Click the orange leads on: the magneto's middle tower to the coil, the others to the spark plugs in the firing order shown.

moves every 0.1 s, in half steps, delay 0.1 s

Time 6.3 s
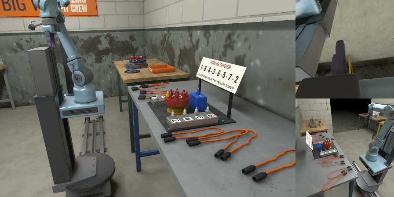C519 R377518517500600500521500402072e353478594

hold
B500496500
B500487500
B500475500
B500462500
B500452500
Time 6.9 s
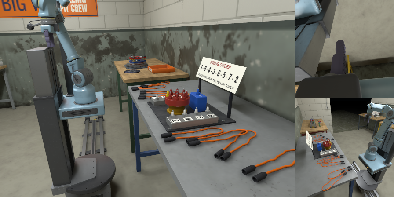C519 R379518507500600499521499402072e355478584

B500445500
B500441501
B501441501
B501442500
B499447500
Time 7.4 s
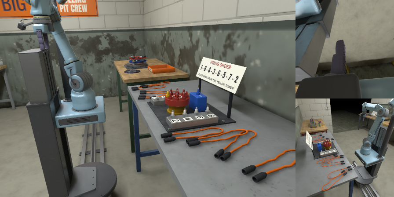C519 R387518476500600500521500402072e362478553

B499454500
B501463500
B501474500
B500487500
hold
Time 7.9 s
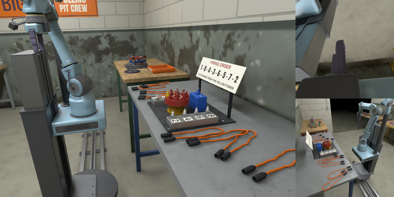C519 R391518457500600500521500402072e366478535

hold
hold
hold
hold
hold
R517514515503500506500
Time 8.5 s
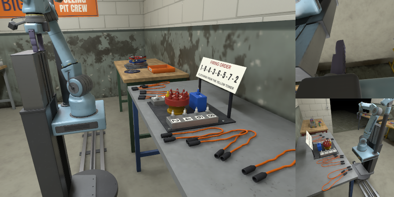C519 R390518458500600500521500402072e366478536

R538528532506500511500
R557540547507502517500
R567550558508502521500
R570552567506502521500
R569552569503504518460
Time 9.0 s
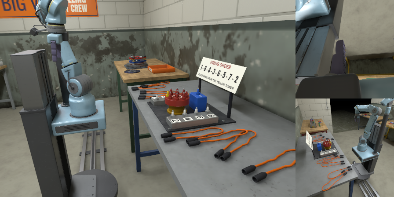C519 R408531474482598506519509402072e369477537

R567552570503504516460
R569552571503504518460
R567550574501506516468
R568550576498506514500
R565550574498506514500
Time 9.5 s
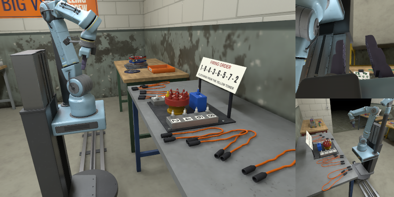C519 R424544492469595508513512402027e376476535

R565550574498506514500
R566548576496506515500
R566548576496506515500
R566550576498506513500
R566550576498506513500
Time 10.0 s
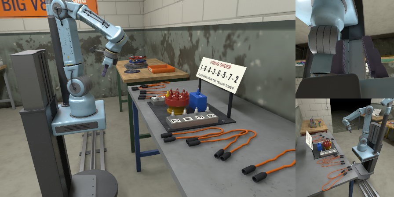C519 R444560516454589507505511401027e396474532

R568548576496506513500
R568548576496506513500
R568550576498506513500
R568550578498506513500
R570550577496506513500
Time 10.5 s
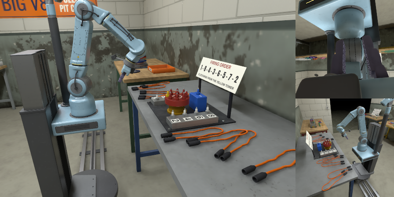C519 R460572535444582507499508400027e425478533

R568548578496506513500
R568548578498506513500
R568550578498506511500
R568550580498506511500
R568548578497506509500
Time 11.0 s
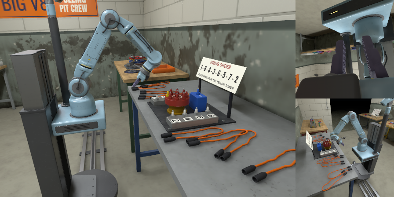C519 R480587559433574507493503400027e453491542

R568548578497506509500
R564544574497504507500
R553536562497504505500
R538526544498504502500
R522514523
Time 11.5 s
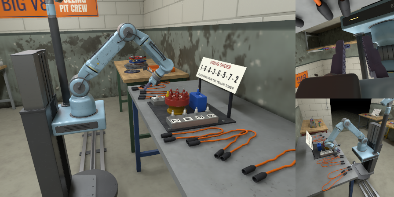C519 R493597575430571507489500401027e469506551

hold
R502500500500500500500
hold
hold
R487516498
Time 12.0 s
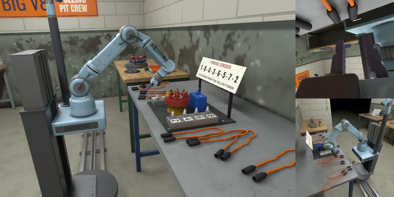C519 R493597576430571508489500401027e470507552

R475534496500500498500
R469542495500502498500
R469542495
R479538497500500498500
R490532500
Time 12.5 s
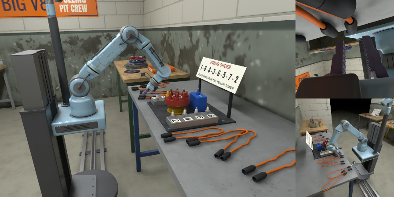C519 R486608575431572508489500401027e471509553

R494528501
R496526499
R497516496
R499504494
hold
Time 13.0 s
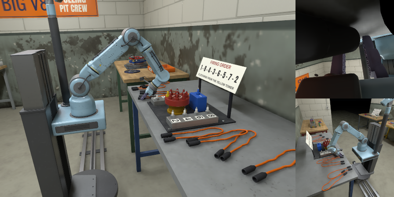C519 R485613574431572508489500401027e473511554

hold
R500500500500500500473
hold
hold
hold
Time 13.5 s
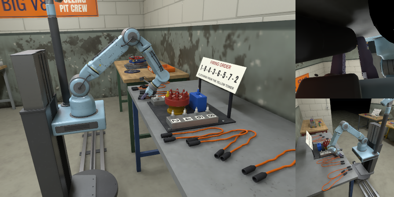C519 R485613574431572508489500401018e473511554

hold
hold
hold
hold
R502474500507494493500
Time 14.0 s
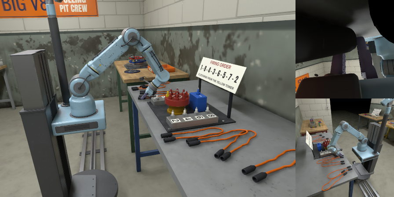C519 R485613574431572508489500401018e473511554

R501446496514486485500
R494426477519478479500
R488420453522474474500
R482424432522474474500
R480434418522474474500
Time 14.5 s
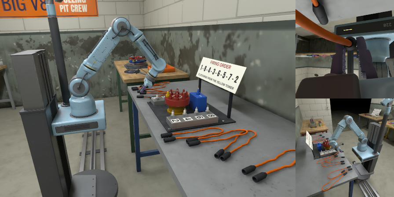C519 R483594565445583509510518402018e456493543

R487444411522474474500
R496448403522474474500
R511456399522476476500
R523466399520476476500
R533476399520476476500
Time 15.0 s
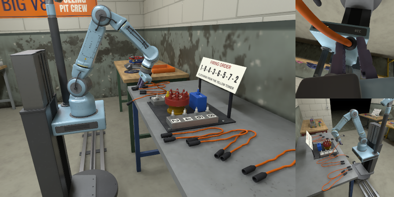C519 R484581538464592517539531413018e438482529

R540480400519478479500
R546482399519478479500
R544480399520478476500
R544480401520478476500
R548480404522476476500
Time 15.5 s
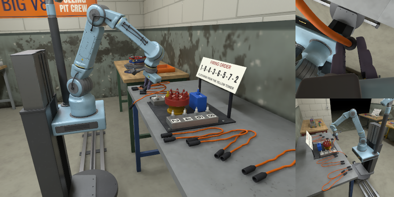C519 R496575510480594528563535431018e439484516

R558480423524472472500
R563478444527470467500
R565478475529468467500
R565480499529468467500
R569482510529468467500
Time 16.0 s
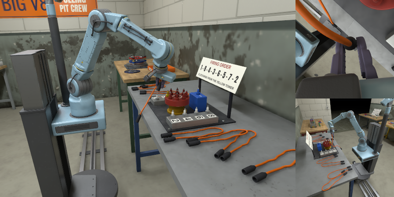C519 R515568498497587550591524465018e445492501

R575484513529468467500
R584492516527470469500
R583498522527472471500
R557514527522476476500
R525524526517482481500
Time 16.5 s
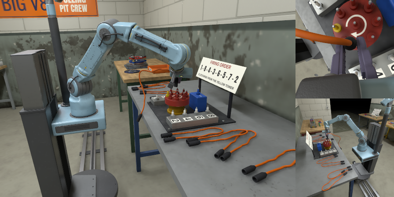C519 R533568502503573568600504492018e456505490

R505516519
R501508506
R500502502500500500500
hold
R498500502
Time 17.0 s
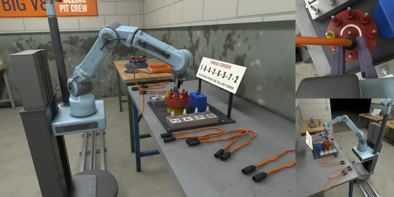C519 R534570505503570571600500495018e457507489

R500500510
R499500520
R500502526502500502500
R498506525
R499512518
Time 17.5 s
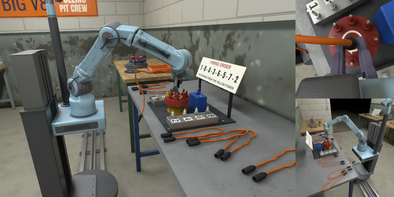C519 R533571510503570572600500495018e457506490

R500516512
R501518506
R500518500
R500516500
R500516500
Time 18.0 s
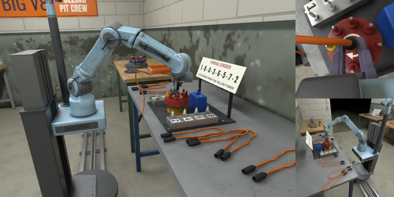C519 R534576511503570572600500495018e458507490

R500518500
R500520500
R500522500
R500524500
R500528500
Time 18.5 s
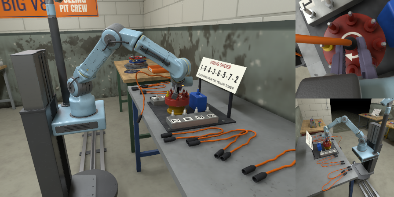C519 R533581511503570572600500495018e460509489

R500532500500498500500
R500534500
R500532500
R500520502
R500508502
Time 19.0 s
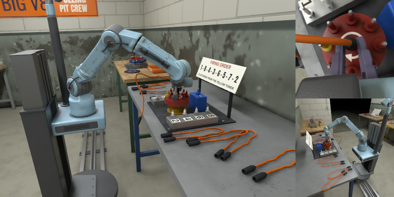C519 R533581511504569573600499496018e460510488

R500502502
R500500500
R500498500
hold
hold
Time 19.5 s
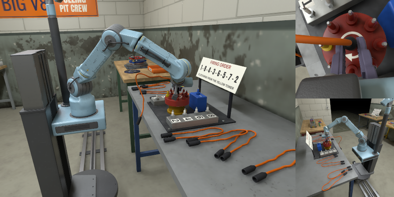C519 R533581511503570572600500496018e460509489

hold
R500504500502502500500
R500512500
R500526500
R500540500500500502500
R500544500
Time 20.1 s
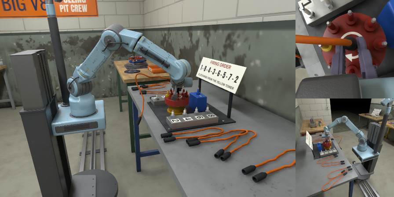C519 R533581511505567574600498495018e460510487

R500542502
R500524502e508502513
R500506502
R500500502
R500496502
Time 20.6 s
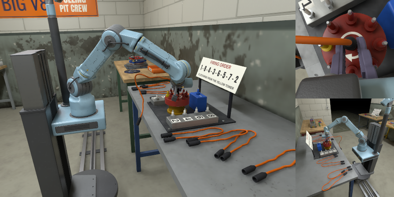C519 R533581511504568573600499495018e460509489

hold
hold
hold
hold
R500500500500500500500
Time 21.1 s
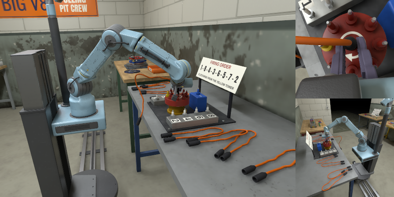C519 R533581511504568573600500495018e460509489

hold
hold
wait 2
R500500502500500500510
R500498502500500500507
hold
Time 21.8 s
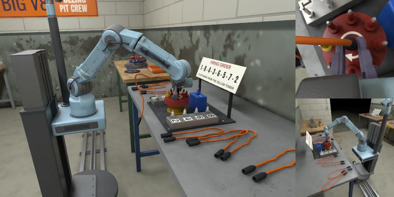C519 R533581511504568573600500495025e460509489

hold
R500500502
R496500503
R496490490498502502500
R497472468497508505500
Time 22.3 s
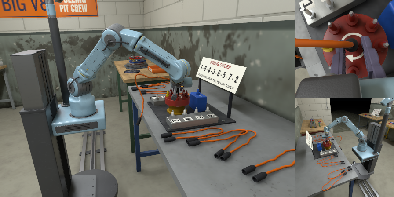C519 R533580511503569572600501495025e459508489

R479462459493518507500
R447462460488528514500
R418472473485536519503
R407490492487542518500
R408514506489542516500
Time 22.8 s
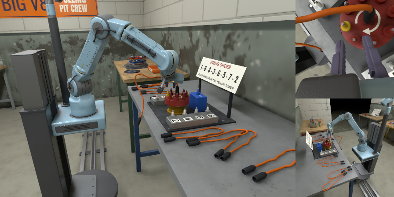C519 R517573503513577563593512466028e443493496

R413542513490540514500
R418562518490536512500
R416568517490530512500
R412568517490526514500
R411570515490526514500
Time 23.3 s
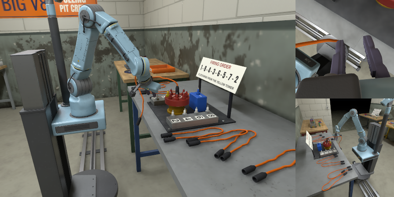C519 R493588507522584549575518437028e432484505

R412568517488524512500
R411566515488524512500
R423558513490522512500
R443544510492516510500
R463528506495508505500
